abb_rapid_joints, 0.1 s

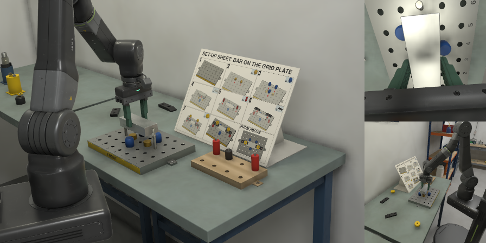R joints -55 29 107 0 44 122, 330 274 959, 0 0 -100, -92 -39 0, 50. Torso joints 494. Camera 66 -1233 1547, 25 90 -37, 95 -29 -7
MoveAbsJ [-55.0,28.8,107.0,0.3,44.4,121.5], vmax, fine, tool0;
g_MoveTo 49.7;
Set_torso [494.1];

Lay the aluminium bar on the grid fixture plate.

MoveAbsJ [-54.9,30.7,107.8,0.2,41.7,121.5], vmax, fine, tool0;
g_MoveTo 39.7;
